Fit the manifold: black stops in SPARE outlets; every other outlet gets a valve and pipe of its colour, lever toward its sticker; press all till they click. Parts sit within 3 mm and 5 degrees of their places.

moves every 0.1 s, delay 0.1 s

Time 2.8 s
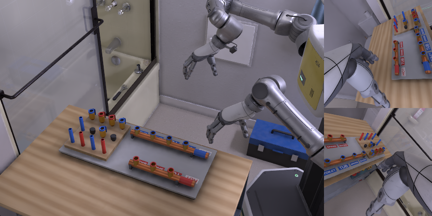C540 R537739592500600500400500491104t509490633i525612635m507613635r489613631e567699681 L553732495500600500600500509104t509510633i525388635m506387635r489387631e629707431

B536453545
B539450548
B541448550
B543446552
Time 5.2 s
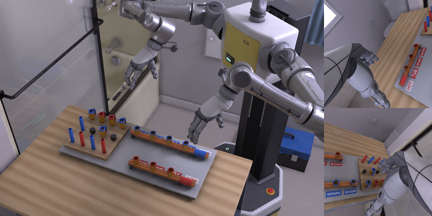C540 R479739579500600500415500448097t509490633i522612635m506594633r488601632e463699671 L536733499500600500585500552104t509510633i525388635m506387635r489387631e633707477

Rm501465457r501454444
Rm501488475r502483456
Rm501497492
Rm500499494r501500493
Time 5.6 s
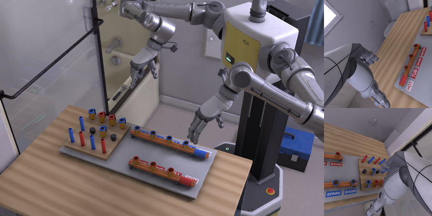C540 R479739579500600500415500448072t509490633i517608636m507548586r489543575e463699671 L536733499500600500585500552104t509510633i525388635m506387635r489387631e633707477

hold
R502500501499500499500r500500499
R505502498497501496500
R510506495495502492500e500504499
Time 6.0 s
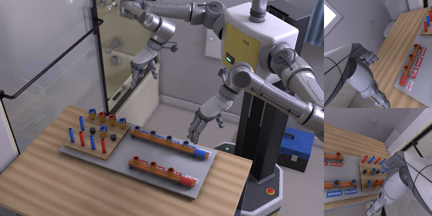C540 R480740579503600498414501449071t509490633i517608636m507547581r490543572e463700671 L536733499500600500585500552104t509510633i525388635m506387635r489387631e633707477

R515509491493503488500e499507501
R520510487490505483500e499510501
R526510484488508477500e499514500
R530509482487510472500e499515501
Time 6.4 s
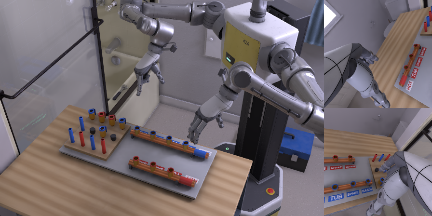C540 R488744573522597487413513453071t509490633i517608636m507547581r489543572e463702671 L536733499500600500585500552104t509510633i525388635m506387635r489387631e633707477

R533507480486513467500e499519502
R534502477486517462500e499523501
R533496475486521456500e500524503 Le498500500
R529490474486524451500e501525504
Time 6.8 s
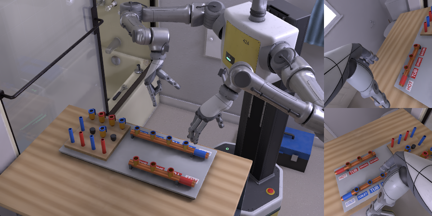C540 R505744561564563457423556468071t509490633i517608636m506547581r489543572e463711671 L536733499500600500585500552104t509510633i525388635m506387635r489387631e633706477

R521484472488528445500e501529505 Le498504499
R509477472491531440500e502530505
R495474472493534434500e503532506
R478472473495535430500e504531506
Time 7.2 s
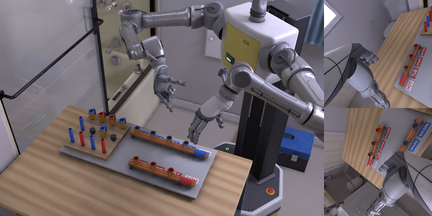C540 R511734548566504425472594481071t509490633i517608636m507547581r489543572e463720672 L536733499500600500585500552104t509510633i525388635m506387635r489387631e633707477

R463473475495535428500e505531504
R449473479495535427500e505528502
R438473484494533427500e504522501
R431473490491532429500
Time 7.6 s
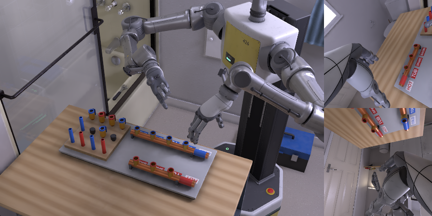C540 R490721536497462407559574468071t509490633i517608636m507547581r489543572e464730674 L536733499500600500585500552104t509510633i525388635m506387635r489387631e633707477

R428475495490532431500
R429479500489531434500
R434486505489530438500e500501489
R441496509490530442500e500500487
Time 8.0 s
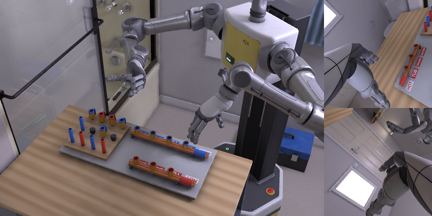C540 R457712534430492429571493430071t509490633i517608636m507547581r489543572e464731673 L536733499500600500585500552104t509510633i525388635m506387635r489387631e633707477

R451509513493530445500
R462519516496529449500
R473528518500526453500
R484533518503523458500e499490489
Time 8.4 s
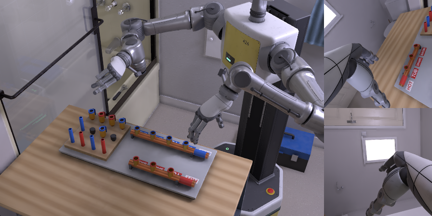C540 R436721540424551461512451414071t509490633i517608636m507547581r489543572e464729667 L536733499500600500585500552104t509510633i525388635m506387635r489387631e633707477

R493535518506520463500e499490490
R500533517508515468500e500495492
R505531516509510472500
R509527514509506475500
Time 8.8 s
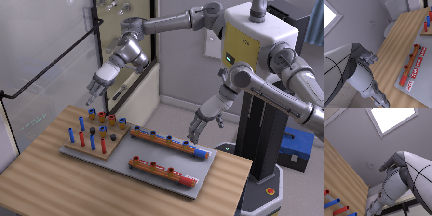C540 R435739549458590486463469412071t509490633i517608636m507547581r489543572e464726664 L536733499500600500585500552104t509510633i525388635m506387635r489387631e633707477

R511523511508503478500
R512518508506501481500
R512514507505500483500
R511511506504499486500
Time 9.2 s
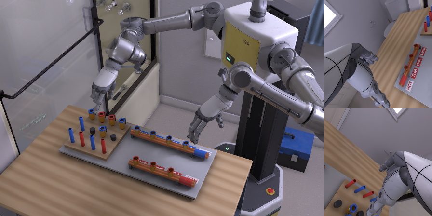C540 R441749553486599497455491411071t509490633i517608636m507547581r489543572e464725663 L536733499500600500585500552104t509510633i525388635m506387635r489387631e633707477

R510508505503499489500
R508506504502499492500
R506503503501499494500
hold
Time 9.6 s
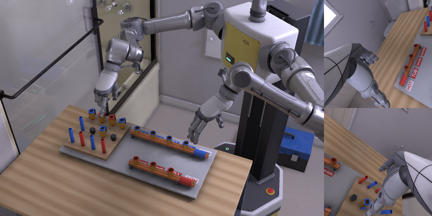C540 R445752554499600500456500410071t509490633i517608636m507547581r489543572e464725663 L536733499500600500585500552104t509510633i525388635m506387635r489387631e633707477

R501499502
hold
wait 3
R501499503
R501498503
